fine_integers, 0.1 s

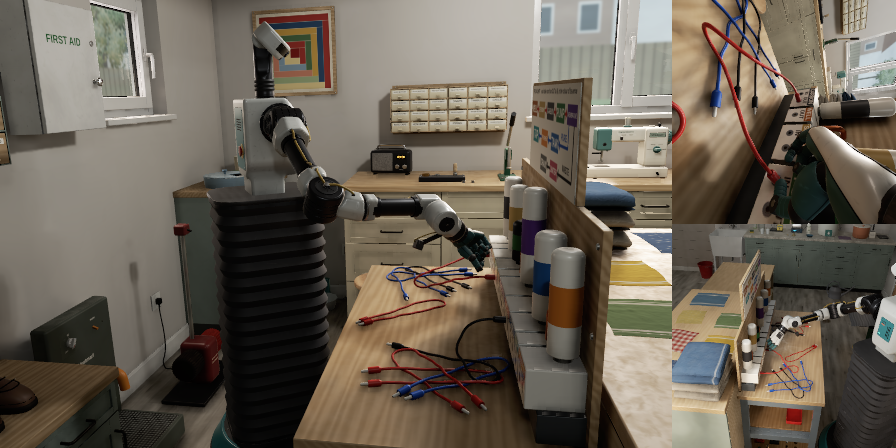R 472 -537 104, 47 -37 -80, 61 79 -1, 14, tips 17 26 107, 17 68 108, 6 43 74, -10 40 64, -21 39 59. Base. Camera -403 -1839 593, 31 92 -22, 94 -33 -4
47212,-53725,10427,8147,23873,-2850,1418,1712,2626,10688,1720,6753,10790,602,4335,7381,-975,4002,6433,-2144,3867,5949,0,0,0

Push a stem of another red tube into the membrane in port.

45052,-53493,11525,8905,23894,-3579,1346,1703,2678,10704,1709,6617,10792,598,4361,7402,-975,4002,6633,-2124,3872,5987,6,-7,1
